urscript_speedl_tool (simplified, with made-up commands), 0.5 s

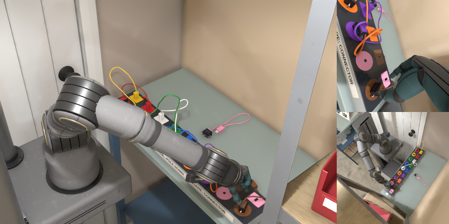R 196 892 731, 28 95 -16, 51 -1 86, 20, tips 13 17 105, 13 62 106, 5 36 62. Base. Camera 1838, 1 65 76, 100 -1 0

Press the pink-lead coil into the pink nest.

speedl(in_tool([0.046, 0.107, -0.100, 0.30, -0.02, 0.52]), a=5)
rq_move(192)
set_thumb([0.000, 0.000, 0.000])
set_index([0.000, 0.000, 0.000])
set_middle([0.000, 0.000, 0.000])
set_base([0.000, 0.000, 0.000])
